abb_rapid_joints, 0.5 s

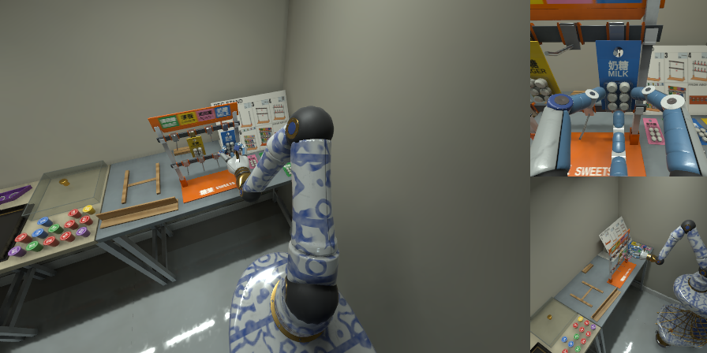R joints 26 41 32 130 0 -75 99, 649 19 210, 100 0 -4, -2 -86 -50, 40, tips 0 -30 146, 25 14 146, -22 13 145. Torso joints 536. Base. Head -22 48. Camera 13 121 738, 62 -25 -74, -38 -93 0
MoveAbsJ [25.8,41.4,32.4,130.4,0.5,-74.6,99.4], vmax, fine, tool0;
g_MoveTo 39.9;
Set_thumb [0.0,-29.8,145.9];
Set_index [24.9,14.4,145.9];
Set_middle [-21.7,12.8,145.3];
Set_torso [535.8];
Set_base [0.0,0.0,0.0];
Set_head [-22.0,48.1];

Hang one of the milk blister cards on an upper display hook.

MoveAbsJ [25.6,42.4,32.1,129.6,-0.3,-75.5,99.4], vmax, fine, tool0;
g_MoveTo 25.7;
Set_thumb [0.0,-27.8,144.9];
Set_index [21.4,11.9,144.9];
Set_middle [-19.2,11.3,144.3];
